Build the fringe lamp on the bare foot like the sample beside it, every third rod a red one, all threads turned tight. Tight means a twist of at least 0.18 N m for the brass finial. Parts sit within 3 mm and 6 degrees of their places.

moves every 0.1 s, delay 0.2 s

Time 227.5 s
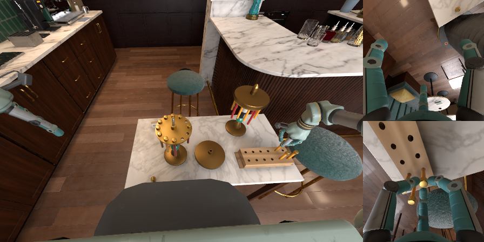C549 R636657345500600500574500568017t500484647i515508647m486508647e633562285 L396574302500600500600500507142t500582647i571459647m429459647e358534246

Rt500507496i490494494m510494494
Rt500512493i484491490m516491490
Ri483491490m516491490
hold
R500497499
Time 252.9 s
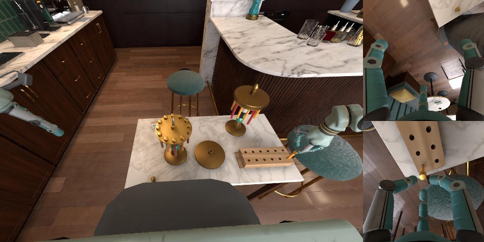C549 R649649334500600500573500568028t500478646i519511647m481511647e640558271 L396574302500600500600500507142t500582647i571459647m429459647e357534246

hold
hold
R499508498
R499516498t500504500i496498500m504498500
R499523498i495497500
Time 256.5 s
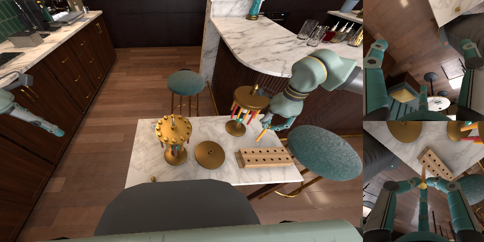C549 R581602335500600501597499525013t500484646i512507646m488507646e633543286 L396575302500600500600500507142t500582647i571459647m429459647e358534246

R429473501500515501500
R429473500500515501500
R429473500500515501500
R429472500500515500500
R429472500500515500500
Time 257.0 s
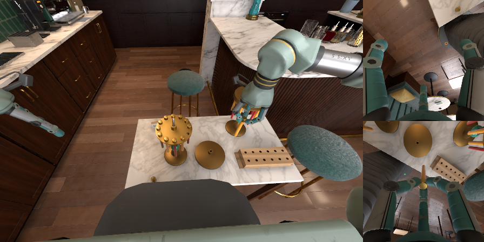C549 R554592335500600500600500505013t500484646i512507646m488507646e617538304 L396575302500600500600500507142t500582647i571459647m429459647e358534246

R429472500500515500500
R430473500500516501500
R432474500500517501500
R435479500500517501500
R442495499500514501500i486490491m515492491
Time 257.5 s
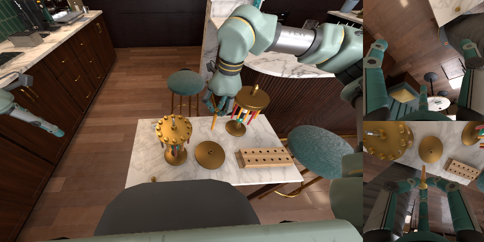C549 R526582336500600500599500484013t500484646i512507646m488507646e595531319 L396575302500600500600500507142t500582647i571459647m429459647e358534246

R450513499500510501500
R466528499
R482533499
R494525500
R500514499
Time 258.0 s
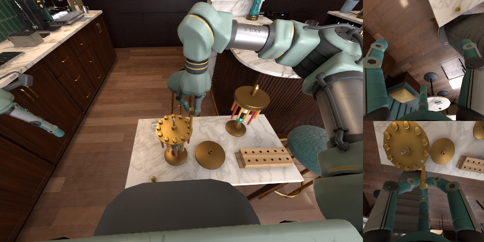C549 R508586336500600500596500471013t500484646i512507646m488507646e578534326 L397575302500600500600500507142t500582647i571459647m429459647e359534246

R501505499
hold
hold
hold
hold
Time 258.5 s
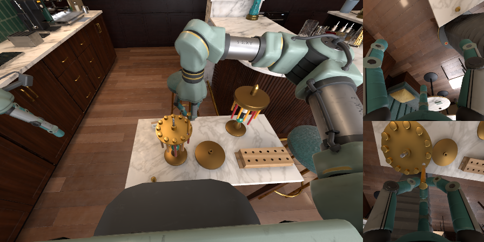C549 R507590336499600500596501471013t500484646i512507646m488507646e578537326 L396575302500600500600500507142t500582647i571459647m429459647e358534246

hold
R503498499
R504498499
hold
hold
hold
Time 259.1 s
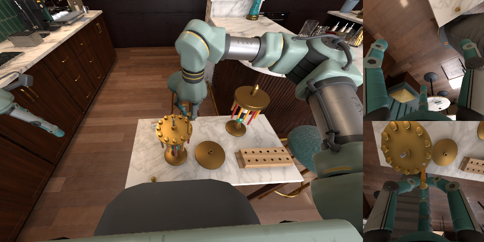C549 R508590336499600500596501471013t500484646i512507646m488507646e578537326 L396575302500600500600500507142t500582647i571459647m429459647e358534246

hold
R501500499
R500502499
R500504500
R499505500
R500505500
R500506500
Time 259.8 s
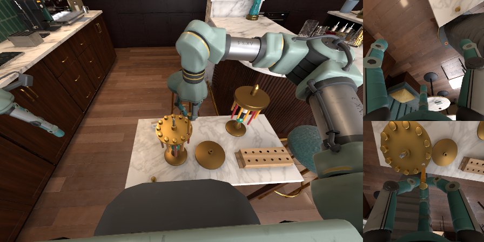C549 R508591336499600500596501471013t500484646i512507646m488507646e578538326 L396575302500600500600500507142t500582647i571459647m429459647e358534246

R501506500
R501506499
R501505499
hold
hold
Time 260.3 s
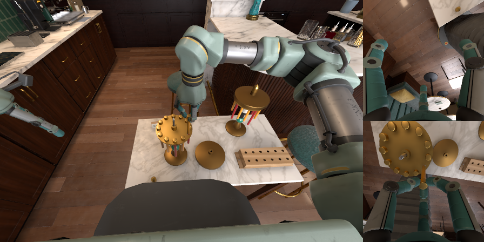C549 R508594336499600500596501471013t500484646i512507646m488507646e578539327 L396575302500600500600500507142t500582647i571459647m429459647e358534246

R501500499
hold
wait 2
R502510498
R502522498
R502537498
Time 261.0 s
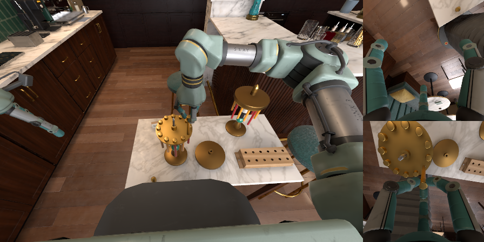C549 R507595336499600500596501471013t500484646i512507646m488507646e578540327 L396575302500600500600500507142t500582647i571459647m429459647e358534246

R502546499
R502550499
R502547499
R502537498
R502526498t500509496i489493494m511493494
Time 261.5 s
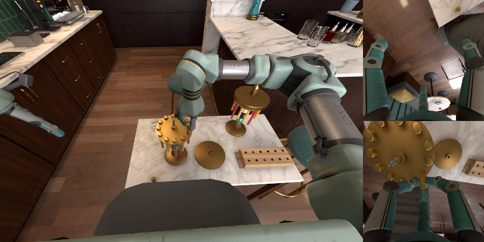C549 R508610336499600500596501471013t500484646i512507646m488507646e578551327 L396575302500600500600500507142t500582647i571459647m429459647e358534246

R501514499t500503498i496498498m504498498
R501507499t500499500i501500500m499500500
Rt500498500i502501500m498501500
Rt500497500i503501500m497502500
Rt500497500i503501500
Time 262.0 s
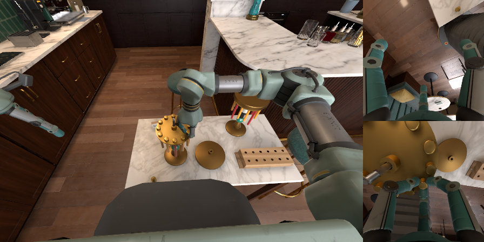C549 R508619336499600500596501471017t500483646i514508646m486508646e578556327 L396575302500600500600500507142t500582647i571459647m429459647e358534246

Ri503502500m497502500
Ri503502500m497502500
Ri502502500
R501497498t500499500
R501485498m499500500
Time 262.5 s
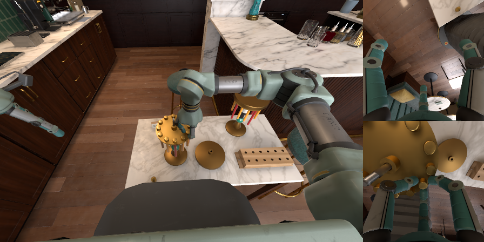C549 R508619336499600500596501471025t500479646i518510646m483510646e578556327 L396575302500600500600500507142t500582647i571459647m429459647e358534246

R502470499
R504450500
R508439500500500499500t500495500i505503500m495503500
R520445502500497499500t500494500i506503500m494503500
R533462505500493499500
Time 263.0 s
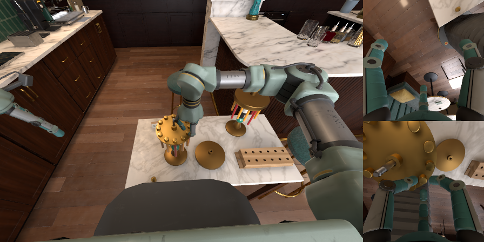C549 R508610336499600500596501471027t500478646i519511646m481511646e579548327 L396575302500600500600500507142t500582647i571459647m429459647e358534246

R544495507500489500500e536497487
R548524509500485500500
R548547509500485500500
R545558508500486500500
R542563507500486500500
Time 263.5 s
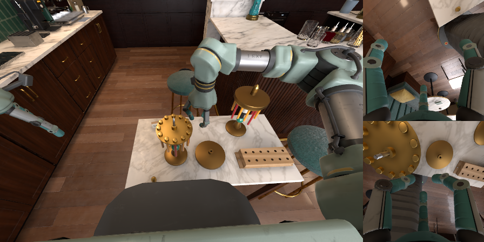C549 R521603339500600500598500482039t500473646i524514646m476514646e592545323 L396574302500600500600500507142t500582647i571459647m429459647e358534246

R538565506500487500500
R534568505500488499500
R530569504500490500500
R525572504501493500500
R521573503
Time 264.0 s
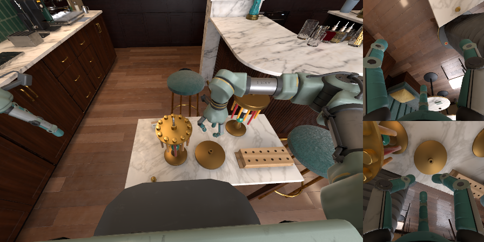C549 R536627343500600500600500500040t500473646i524514646m476514646e601558317 L396574302500600500600500507142t500582647i571459647m429459647e358534246

R515574502
R511572501
R506564499
R503551499
R502533499
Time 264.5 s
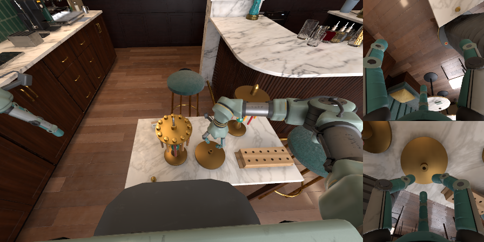C549 R542656344500600500600500504040t500473646i524514646m476514646e602574314 L396574302500600500600500507142t500582647i571459647m429459647e358534246

hold
hold
R500500499500500500500
hold
hold
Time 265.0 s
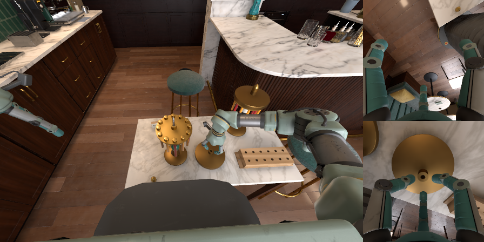C549 R543667344500600500600500504040t500473646i524514646m476514646e600579313 L396574302500600500600500507142t500582647i571459647m429459647e358534246

R500509499
R500519499t500503500i497498500m503499500
R500527499i496498500m504498500
R500528499t500503500i496498500
R501520499t500503500i496498500m504498500
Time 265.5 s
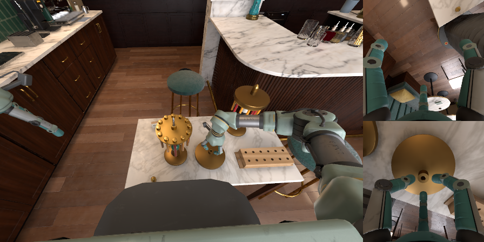C549 R543670344500600500600500504037t500474646i523513646m477513646e599582313 L396574302500600500600500507142t500582647i571459647m429459647e358534246

Rt500503500i496498500m504498500
Rt500503500i496498500m504498500
R501500499t500503501i496498500m504498500
Rt500503501i496498500m504498500
Rt500499500i499500500m501500500
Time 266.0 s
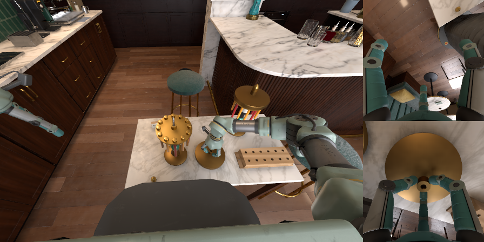C549 R543677344500600500600500505026t500479646i518510647m482510646e597585312 L396574302500600500600500507142t500582647i571459647m429459647e358534246

Rt500506497i491495495m509495495
Rt500514493i482490489m518490489
Rt500519491i476486485m524486485
Ri477487486m523487486
Rt500517491
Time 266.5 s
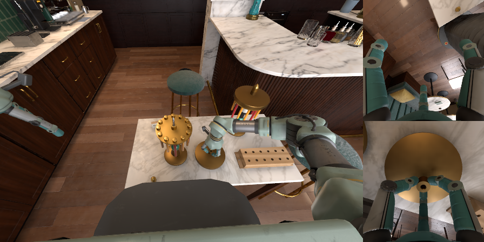C549 R543677344500600500600500504021t500481646i516509646m484509646e597585312 L396574302500600500600500507142t500582647i571459647m429459647e358534246

hold
hold
hold
hold
R500498499
hold
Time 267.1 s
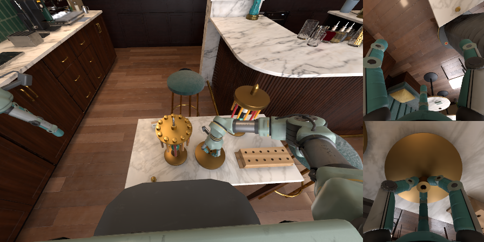C549 R543677344500600500600500504021t500481645i516508646m484509646e597586312 L396574302500600500600500507142t500582647i571459647m429459647e358534246

hold
R500484499
R500468499
R501447500
R500432499
R501423499t500516492i477490486
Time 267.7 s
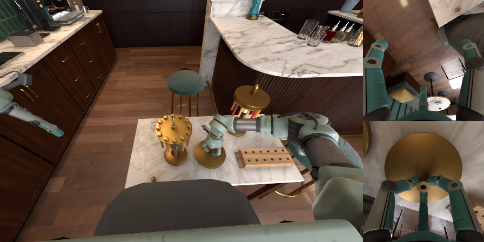C549 R542670344500600500600500504020t500482645i516507646m484509646e599581313 L396574302500600500600500507142t500582647i571459647m429459647e358534246

R501420499i477493487m523486485
R501420499i478496488
R501420498m523483484
R501420498i478497489
R501419498
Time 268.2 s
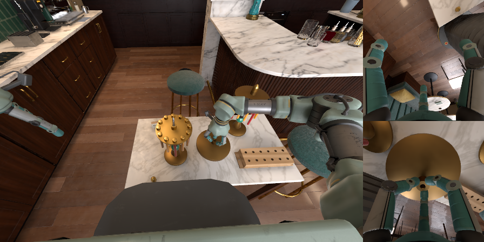C549 R542641344500600501600500504019t500483645i514504645m483512647e604563315 L396574302500600500600500507142t500582647i571459647m429459647e358534246

R500419498i479498489m523482484
R500419498
R499420499
R497420499
R490422499t500514493i480497490m526483483
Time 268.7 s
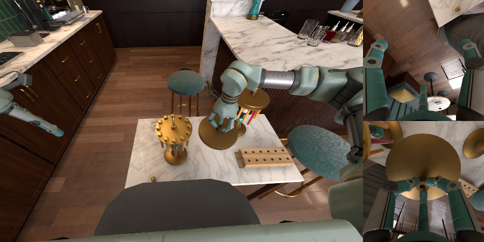C549 R542610344500600500600500504019t500483645i512506644m480510647e606545314 L396574302500600500600500507142t500582647i571459647m429459647e358534246

R480426498
R464435498
R449447498i481498491e453471519
R436463499
R428478499
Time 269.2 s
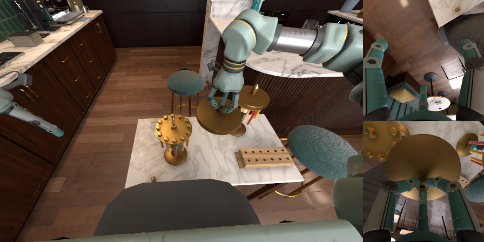C549 R533583344500600500600500504019t500483645i512507644m480510647e598528316 L396574302500600500600500507142t500582647i571459647m429459647e358534246

R424490499t499513493m528484482
R423497499
R426506498
R432515498t499512494i482497492
R450525498
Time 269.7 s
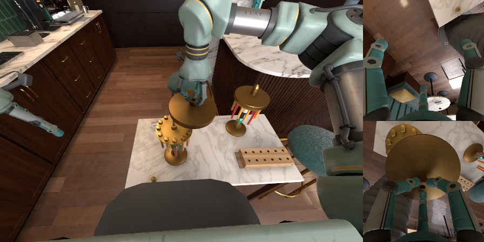C549 R505579344501600500600499504019t500484644i511508645m479510647e572525325 L396574302500600500600500507142t500582647i571459647m429459647e358534246

R470531499
R488524499
R498514499t499512494i483498491m529484481
Rt499512494
Rt499511494
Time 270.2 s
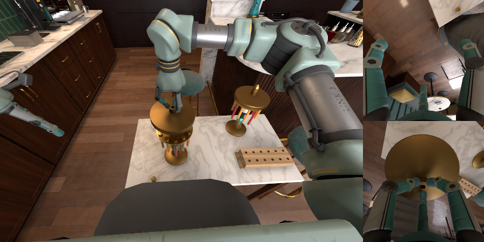C549 R491588344500600500600500504019t500484645i512508645m480510647e560531328 L397574302500600500600500507142t500582647i571459647m429459647e359534246

Rt499511495
Rt498511495
Rt498511495i484498492
R501500500499500499500t498511494m530485480
R501502501497500498500t498511494i484499492
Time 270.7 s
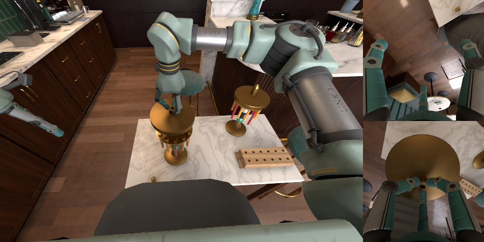C549 R491589344500600500600500504019t500483645i512508645m480510647e560532328 L397574302500600500600500507142t500582647i571459647m429459647e358534246

R501504502496500497500t498511494
R501505502496500497500t498511495m529484480
R501506501497500497500t498510495
R501506500t498510495i483499492
R501506499t498510495
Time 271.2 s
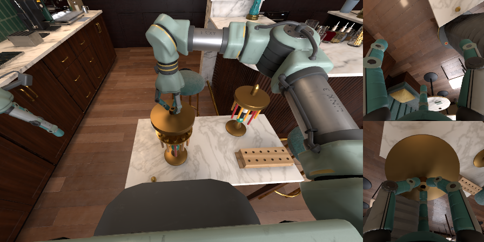C549 R491591345504600496600497505019t500484645i512508645m481511647e557532328 L397574302500600500600500507142t500582647i571459647m429459647e358534246

R501506499t498510495
R501506499t498510495
R501506499t498510495
R501506499t498510495
R501506498t498510495
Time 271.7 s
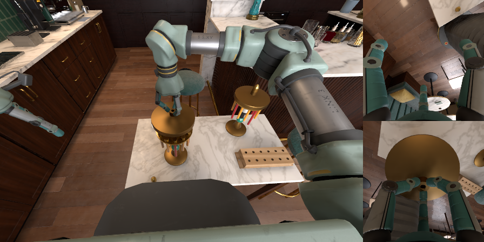C549 R491594345505600495600496505019t500484645i512508645m481511647e557534329 L397574302500600500600500507142t500582647i571459647m429459647e358534246

R502506498t498510495
R502506498t498510495m529483479
R502506499t498510495
R501506499t498510495
R501506499t498510495m530484479
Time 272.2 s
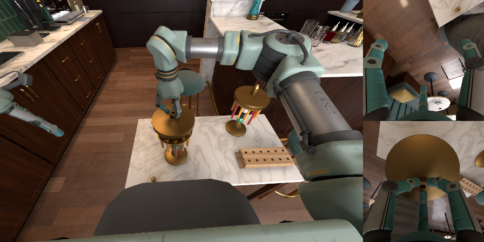C549 R491597345505600495600496504019t500484645i512508645m480511647e557536329 L397574302500600500600500507142t500582647i571459647m429459647e358534246

R501506498t498510495
R501506498t498510495
R501506498t498510495
R502504499t498510495
Rt498510495i483500492
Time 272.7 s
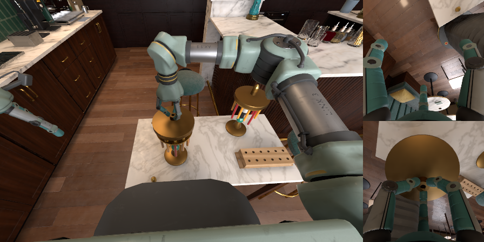C549 R491600345505600495600496505019t500484645i512508645m481511647e557538329 L397574302500600500600500507142t500582647i571459647m429459647e358534246

Rt498510495
Rt498510495
Rt498510495
Rt498510495
R501499498t498510495
R501506498t498510495
R501513498t498510495
R502517499t498510495
